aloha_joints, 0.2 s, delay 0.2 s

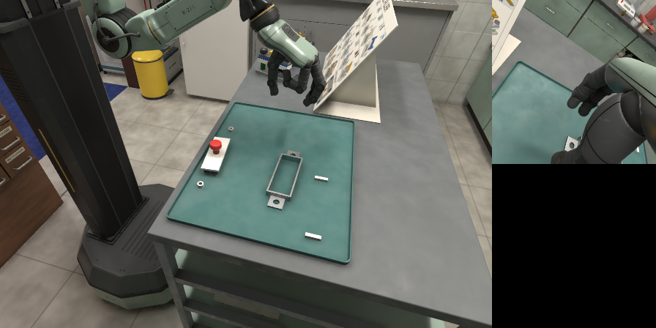R joints -3 5 115 -4 -84 6, 593 34 1017, 0 0 -100, 100 -7 0, 65, tips 20 14 148, 31 98 150, 8 98 150, -13 49 80. Torso joints 794. Camera 704 -603 1370, -24 69 -68, 94 34 1
[-0.059, 0.095, 2.007, -0.078, -1.462, 0.111, 0.57, 0.020, 0.014, 0.148, 0.031, 0.098, 0.150, 0.008, 0.098, 0.150, -0.013, 0.049, 0.080, 0.794]

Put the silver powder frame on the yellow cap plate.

[0.193, 0.151, 1.869, 0.101, -1.382, -0.154, 0.57, 0.020, 0.013, 0.149, 0.031, 0.098, 0.150, 0.008, 0.098, 0.150, -0.013, 0.049, 0.080, 0.794]
